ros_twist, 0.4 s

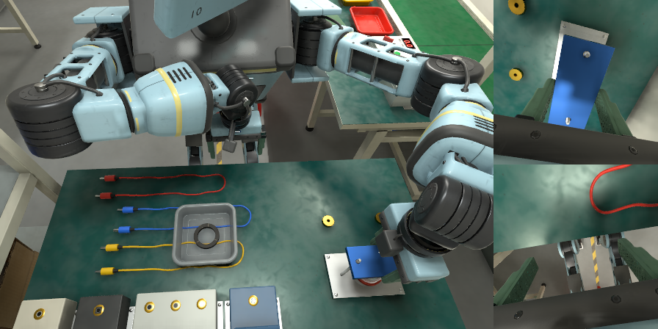R 305 33 47, 0 1 -100, 0 -100 -1, 110. L 626 272 120, 0 -1 -100, 100 -4 0, 55. Base. Camera 740 -3 644, -55 8 -83, 11 99 2

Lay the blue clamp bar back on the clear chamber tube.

right_twist: {linear: {x: 0.000, y: 0.000, z: 0.000}, angular: {x: 0.00, y: 0.00, z: 0.00}}
right_gripper: {position: 0.110}
left_twist: {linear: {x: -0.001, y: 0.005, z: -0.005}, angular: {x: 0.00, y: 0.00, z: 0.00}}
left_gripper: {position: 0.050}
cmd_vel: {linear: {x: 0.000, y: 0.000}, angular: {z: 0.000}}
